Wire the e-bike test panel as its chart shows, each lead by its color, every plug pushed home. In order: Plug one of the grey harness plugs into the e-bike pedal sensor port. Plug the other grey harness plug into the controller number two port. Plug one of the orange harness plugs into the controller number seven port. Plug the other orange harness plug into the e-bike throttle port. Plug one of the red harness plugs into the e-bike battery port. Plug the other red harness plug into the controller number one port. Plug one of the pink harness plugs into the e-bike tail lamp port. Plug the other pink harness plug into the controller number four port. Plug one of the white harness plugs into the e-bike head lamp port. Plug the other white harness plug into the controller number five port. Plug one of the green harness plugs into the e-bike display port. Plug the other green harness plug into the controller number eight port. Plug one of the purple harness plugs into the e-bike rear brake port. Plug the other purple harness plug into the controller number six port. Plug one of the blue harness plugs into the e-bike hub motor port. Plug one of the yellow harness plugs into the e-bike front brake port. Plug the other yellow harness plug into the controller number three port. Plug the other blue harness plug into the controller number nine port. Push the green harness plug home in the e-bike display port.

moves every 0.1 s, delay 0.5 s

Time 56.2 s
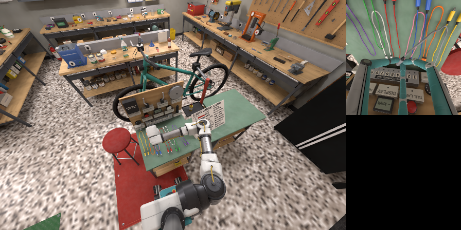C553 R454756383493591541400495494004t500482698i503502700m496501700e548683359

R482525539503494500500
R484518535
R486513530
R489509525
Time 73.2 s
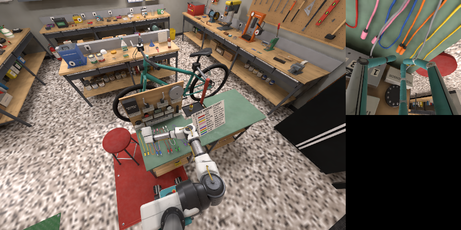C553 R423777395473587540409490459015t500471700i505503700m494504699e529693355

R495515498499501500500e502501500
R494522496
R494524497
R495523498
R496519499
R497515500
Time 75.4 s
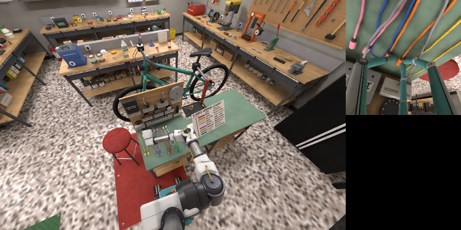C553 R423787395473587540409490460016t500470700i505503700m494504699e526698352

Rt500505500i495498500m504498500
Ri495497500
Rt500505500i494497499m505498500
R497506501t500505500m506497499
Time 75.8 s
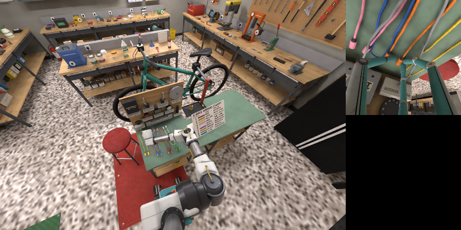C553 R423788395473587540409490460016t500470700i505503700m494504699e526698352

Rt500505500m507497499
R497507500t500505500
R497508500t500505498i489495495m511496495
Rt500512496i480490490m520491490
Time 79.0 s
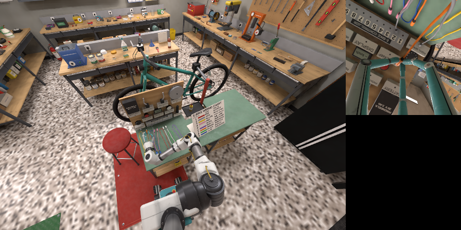C553 R432750384469519593405500468004t500481698i503501700m496500700e532708348

R497435507e502471513
R497435507502500500500t500511497e501470512
R497435506e500469512
R497436506502500501500e499468511
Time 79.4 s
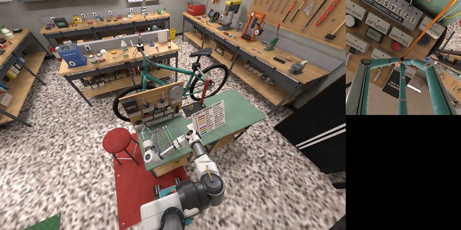C553 R432728384469512594405500469005t500481698i503501700m496500700e534700352

R497436506e498468510
R497436507e498467509
R497435507501501500500e496467508
R497436507e495465507
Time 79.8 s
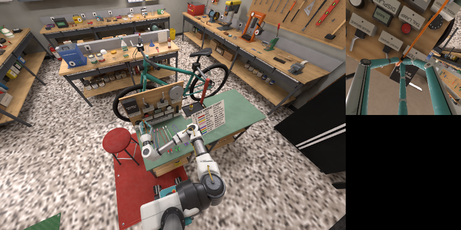C553 R432705386469510594405500469005t500481698i503501701m496500700e535690357

R496438506501500500500e495466506
R496442506502500500500e495466505
R497454505
R498467504
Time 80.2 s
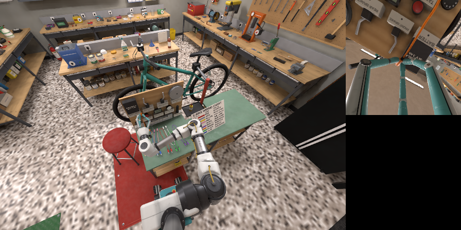C553 R432682388469509595405500469005t500481698i503501701m496500700e535679360

R498483502
hold
R497499501
hold
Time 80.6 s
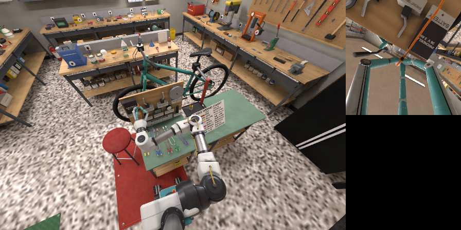C553 R432661389469507595405500469005t500481698i503501701m496500700e534669362

hold
hold
hold
hold
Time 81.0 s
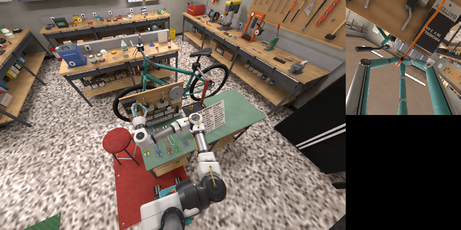C553 R432657390469507595405500469005t500481698i503501701m496500700e534666362

hold
hold
hold
hold
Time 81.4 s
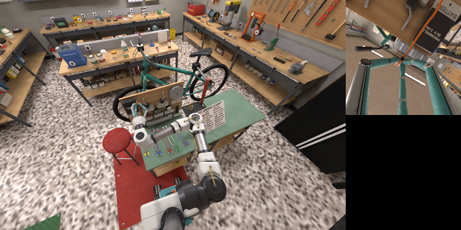C553 R432656390469507595405500469005t500481698i503501701m496500700e533666362

hold
hold
hold
hold
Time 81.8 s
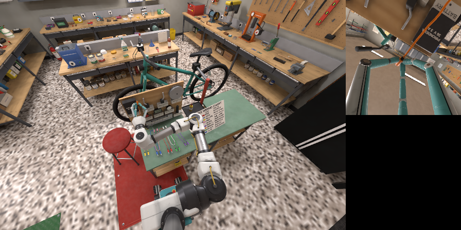C553 R432656390469507595405500469005t500481698i503501701m496500700e533666362

hold
hold
hold
hold
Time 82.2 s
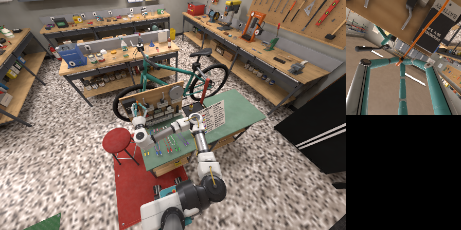C553 R432656390469507595405500469005t500481698i503501701m496500700e533666362

hold
hold
hold
hold
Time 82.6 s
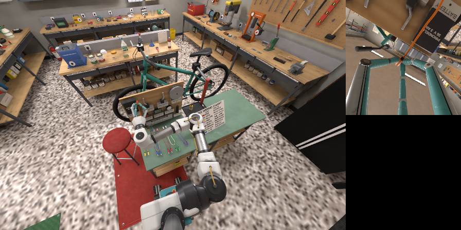C553 R432656390469507595405500469005t500481698i503501701m496500700e533666362

hold
hold
hold
hold
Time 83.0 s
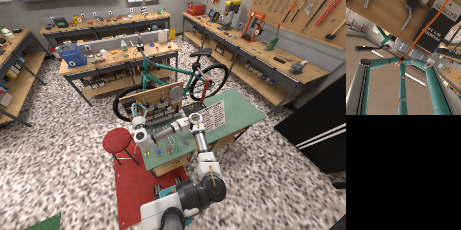C553 R432656390469507595405500469005t500481698i503501701m496500700e533666362

hold
hold
hold
hold
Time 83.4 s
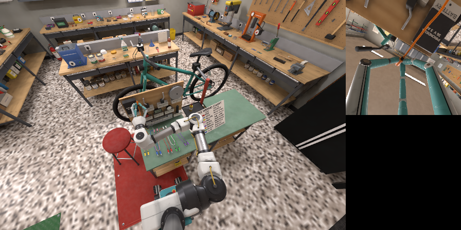C553 R432656390469507595405500469005t500481698i503501701m496500700e533666362

hold
hold
hold
hold
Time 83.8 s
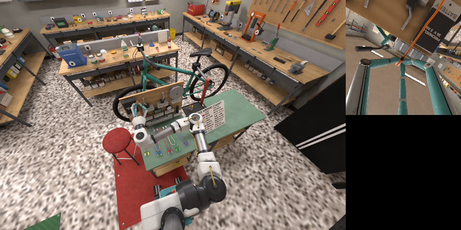C553 R432656390469507595405500469005t500481698i503501701m496500700e533666362

hold
hold
hold
hold
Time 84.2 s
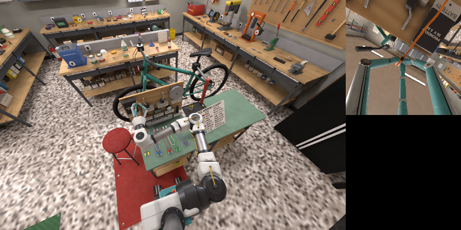C553 R432656390469507595405500469005t500481698i503501701m496500700e533666362

hold
hold
hold
hold
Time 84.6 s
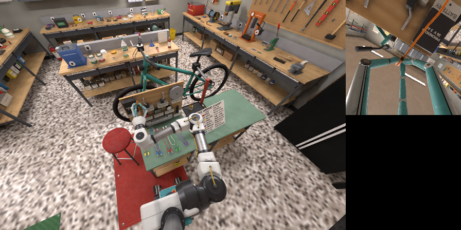C553 R432656390469507595405500469005t500481698i503501701m496500700e533666362

hold
hold
hold
hold
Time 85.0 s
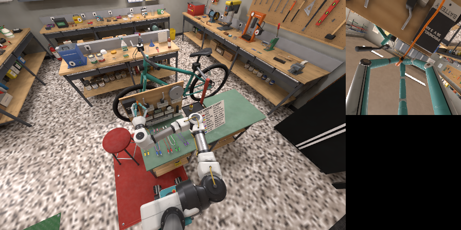C553 R432656390469507595405500469005t500481698i503501701m496500700e533666362

hold
hold
hold
hold
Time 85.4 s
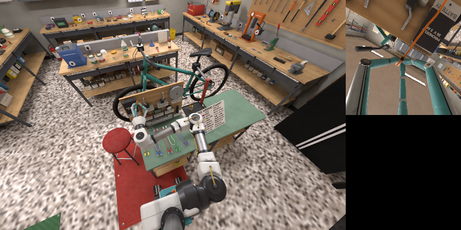C553 R432656390469507595405500469005t500481698i503501701m496500700e533666362

hold
hold
hold
hold
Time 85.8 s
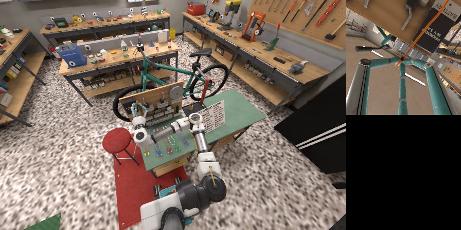C553 R432656390469507595405500469005t500481698i503501701m496500700e533666362

hold
hold
hold
R506502502498500500500
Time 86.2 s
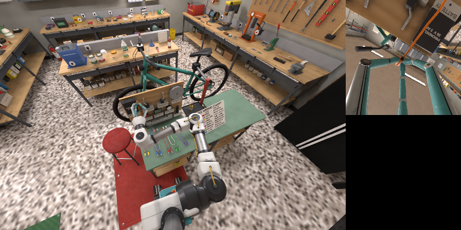C553 R432656390469507595405500469005t500481698i503501701m496500700e533666362

R516502505496500499500
R531501517493500498500
R543500530490500497500e552492499
R556500542487500496500e569489495
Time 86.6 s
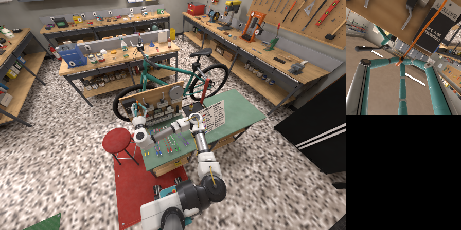C553 R432656390469507595405500469005t500481698i503501701m496500700e533666362

R566500546485500495500e581485489
R574501541484500494500e586485483
R579500533484499494500e587482475
R583501523483499494500e587483467
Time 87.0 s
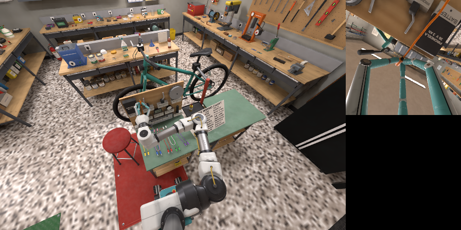C553 R441657394469514594405500469005t500481698i503501701m496500700e544667362

R586499514483500495500e586481459
R589501503483500495500t500513496i477487488m523489489e587480450
R592501494483500494500t500511497i479489490m521490491e585480439
R595501484483500494500t500513496i477487488m523489489e584480429
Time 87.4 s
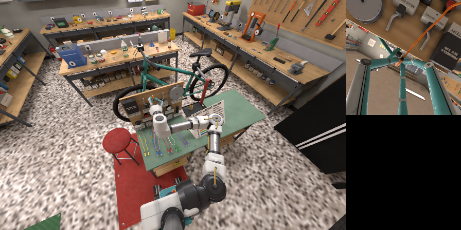C553 R465658408471532590405500469005t500481698i503501701m496500700e571662357

R595502476482500494500t500515495i474486486m525488487
R587506470483500495500t500517495i472485485m528487486
R570512468483500495500
R535523476485500495500
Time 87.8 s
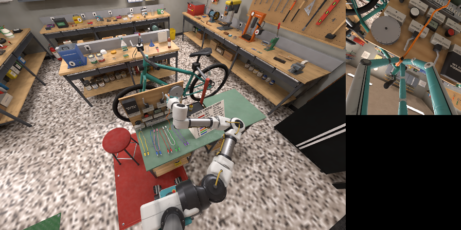C553 R500659409473553581405500469005t500481698i503501701m496500700e597658343

R502533488487500495500
R479540496488501495500
R471542499488501496500t500510497i479489490m520491490
R469541497489500497500
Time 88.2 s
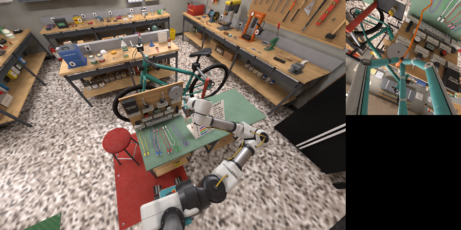C553 R526662400476567570405500469004t500481698i503501700m496500700e617654322

R468542496490499497500t500511497
R463545498493498497500e491506511
R457551500494497498500e487508514
R453553500496496498500
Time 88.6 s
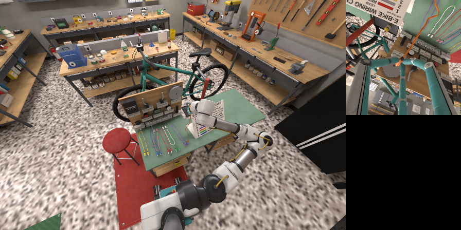C553 R525675395480578560405500469005t500481698i503501701m496500700e614655325

R451555498496496499500
R452557498496496499500
R454559500496496499500
R459563506497496499500
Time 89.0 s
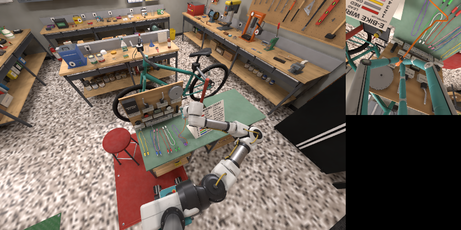C553 R513690393482584552406500467005t500481698i503501701m496500700e607658334

R466566513498496499500
R477570522499497500500e494526499
R486572528t500513496i476487488m523489489e501526494
R493573533501499501500t500515496i474486487m525488488e502525492
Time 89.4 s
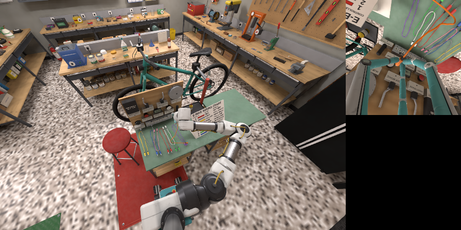C553 R498709392481587546407500463005t500481698i503501701m496500700e596666343

R495573535t500517495i472485485m528487486e501526492
R492571536502499501500e497526494
R489570536e492526496
R484567535
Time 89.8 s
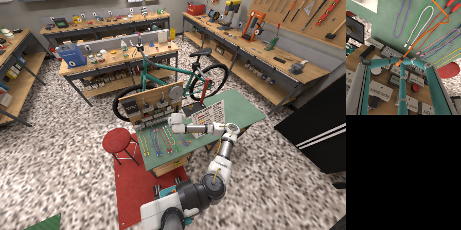C553 R489732397481588544409500459005t500481698i503501701m496500700e589676347

R481563535502499500500
R480553533
R481542532
R483528531
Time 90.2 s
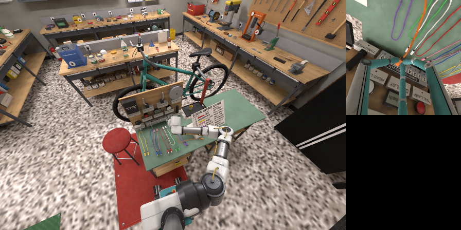C553 R487756409479587544409500459004t500481698i503501701m496500700e583686347

R485520530
R487513528
R489508524t500510497i479489489m520491490
R493505516
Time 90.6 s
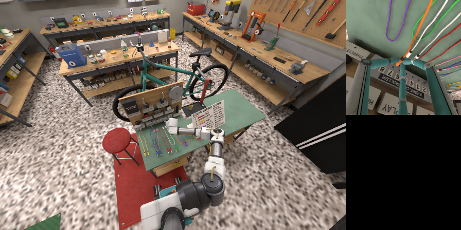C553 R481774420479587545409500458004t500481698i503501701m496500700e572695348

Rt500511497
Ri479489490
R498502502
hold
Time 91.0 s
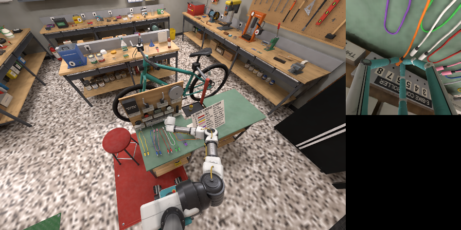C553 R476780429479587545409500458005t500481698i503501701m496500700e563697350

hold
R497503506498498499500
R496502510496497499500
R495502512
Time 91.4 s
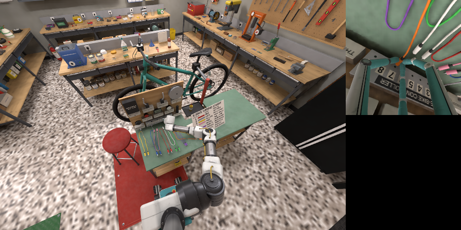C553 R476780431479586546409500458005t500481698i503501701m496500700e562697351

R495502511
R496502508499500499500
R496501508t500510497m520491491
R496502508t500505498i481494490
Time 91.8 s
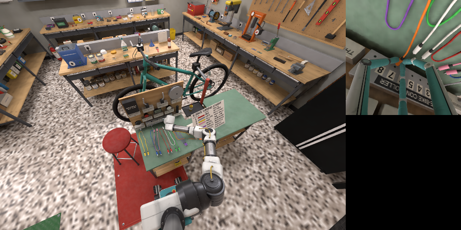C553 R475780432479587544410500456005t500481698i503501701m496500700e560696351

R496502508t500494503i499505499m502505500
Rt500497503i499505500
hold
Rt500503501
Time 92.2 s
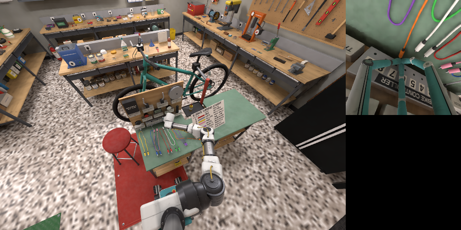C553 R474780435479588542410500456002t500487696i503496700m496496699e557695352

R499503501t500504500
Rt500504500
Rt500505500
Rt500504500
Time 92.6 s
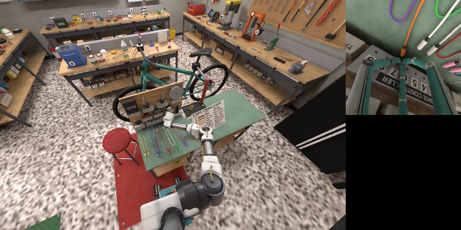C553 R474780436479588542410500456004t500484699i505501700m495501700e556695353

Rt500504500
R498502502t500495499i501501499m500502499
Rt500495499i501501499
Rt500494499
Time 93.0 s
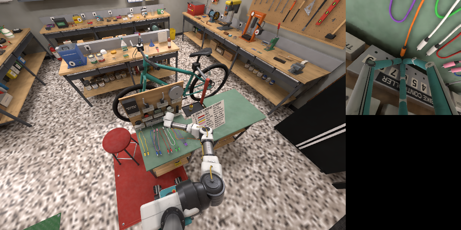C553 R474780435479588542410500456001t500490699i505501700m495501700e556695353

Rt500492501
Rt500491501
R499502502t500491501
Rt500494500
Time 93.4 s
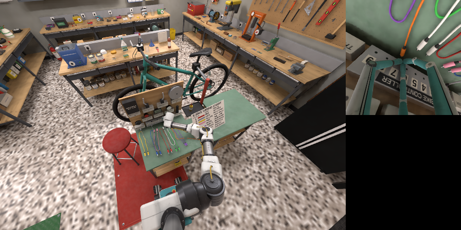C553 R474780435479588542410500456004t500487699i506503700m494503699e556695353

hold
hold
hold
hold
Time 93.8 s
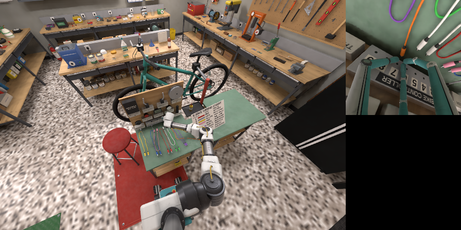C553 R474780435479588542410500456012t500477700i506503700m494503699e556695353

hold
hold
hold
Rt500497500
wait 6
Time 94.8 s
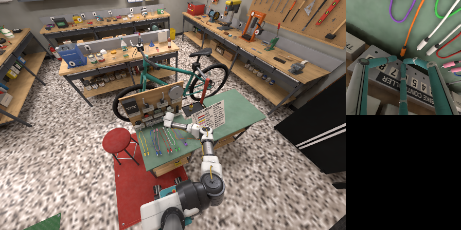C553 R474780435479588542410500456015t500472699i506503700m494503699e556695353

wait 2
R501505501499496501500
R504509500498491503500
R507513499497485506500
R508517498496482507500
R507517499497485506500
R504516500498490504500
R501515501
